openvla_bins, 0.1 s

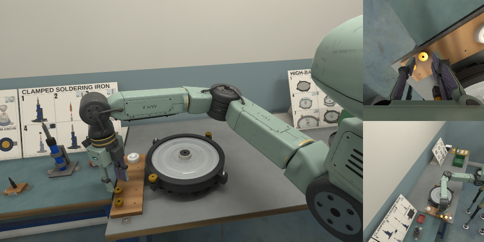R -203 185 567, 4 88 47, 41 -44 80, 39. Base. Camera 493, -4 -88 -47

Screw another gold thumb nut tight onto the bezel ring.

127 134 131 128 128 128 82 128 128 128
